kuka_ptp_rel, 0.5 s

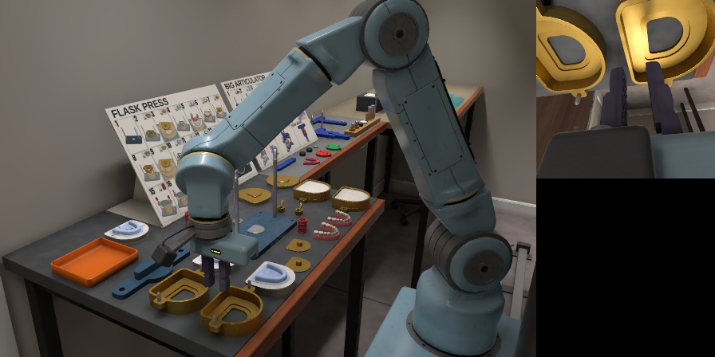R joints -34 21 5 112 -17 55 113, 408 277 63, 0 0 -100, -100 -5 0, 18. Torso joints 422. Camera 4 786 483, 47 -81 -35, -86 -51 0

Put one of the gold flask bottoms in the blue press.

PTP_REL {A1 -0.33, A2 3.54, A3 -0.52, A4 2.48, A5 1.72, A6 -7.16, A7 2.25}
